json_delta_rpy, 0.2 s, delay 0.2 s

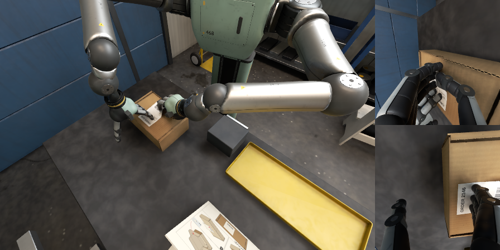R 583 -177 89, -5 2 -100, -96 27 6, 126, tips 0 -76 145, 23 75 146, 0 75 146, -23 75 146. L 452 -103 104, -26 -74 -62, 21 58 -78, 0, tips 0 6 144, 23 1 145, 0 -7 147, -23 -6 146. Base. Camera 803 213 632, -48 -30 -82, -47 88 -5

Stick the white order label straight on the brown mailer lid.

{"right": {"middle": {"middle_x": 0.0, "middle_y": -0.9, "middle_z": -0.1}, "ring": {"ring_x": 0.0, "ring_y": -1.0, "ring_z": 1.6}}}
